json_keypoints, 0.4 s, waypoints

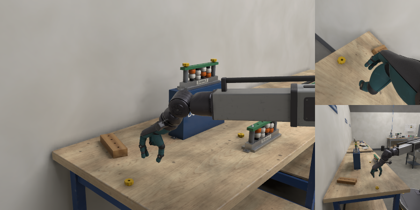R 713 389 79, 0 0 -100, 97 25 0, 44, tips 15 18 122, 23 77 123, 6 77 123, -8 31 78, -18 32 70. Base. Camera -78 921 526, 79 -55 -27, -58 -82 0
{"arm": {"points": [713.0, 389.4, 198.7, 681.8, 380.9, 78.8, 743.5, 397.1, 78.5], "thumb": [15.1, 18.1, 121.7], "index": [23.4, 77.0, 123.1], "middle": [6.3, 76.8, 122.6], "ring": [-8.3, 31.4, 77.8], "little": [-18.1, 31.9, 70.5]}, "base": [0.0, 0.0, 0.000]}

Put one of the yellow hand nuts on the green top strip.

{"arm": {"points": [715.5, 480.7, 171.1, 685.1, 472.4, 51.0, 746.6, 489.2, 51.2], "thumb": [15.2, 18.0, 121.7], "index": [23.4, 77.2, 123.1], "middle": [6.3, 77.2, 122.5], "ring": [-8.4, 31.0, 77.3], "little": [-17.7, 32.1, 70.0]}, "base": [0.0, -0.1, 0.000]}
